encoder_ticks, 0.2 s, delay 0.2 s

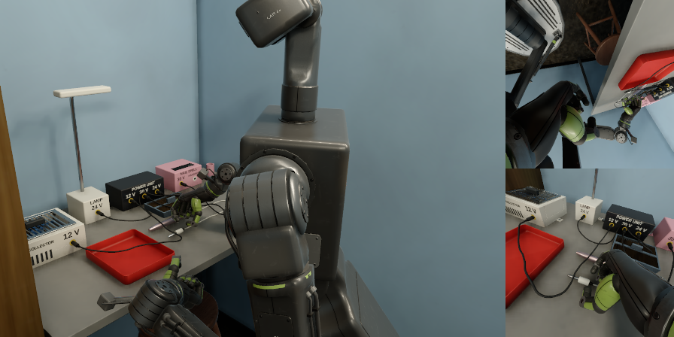R joints -15 17 30 121 41 -72 19, 377 -359 27, 20 42 -88, 91 -42 0, 16, tips 17 25 106, 17 69 108, 6 43 74, -10 40 66, -21 39 59. L joints -16 13 -17 130 65 -79 128, 260 -32 98, 11 -97 19, 12 21 97, 14, tips 17 -27 106, 17 -67 107, 7 -44 74, -10 -41 66, -22 -39 59. Torso joints 426. Base. Camera -28 733 624, 16 -93 -33, -98 -18 2
1873,2245,2392,3429,2520,1228,2267,16,17,25,106,17,69,108,6,43,74,-10,40,66,-21,39,59,1871,2193,1857,3523,2789,1146,3506,14,17,-27,106,17,-67,107,7,-44,74,-10,-41,66,-22,-39,59,426,0,0,2048

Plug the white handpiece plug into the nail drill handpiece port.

1878,2218,2359,3394,2484,1274,2255,16,17,25,106,17,69,108,6,43,74,-10,41,65,-21,39,59,1871,2193,1857,3523,2789,1146,3506,14,17,-26,106,17,-68,107,7,-44,73,-10,-41,65,-21,-39,59,426,0,0,2048
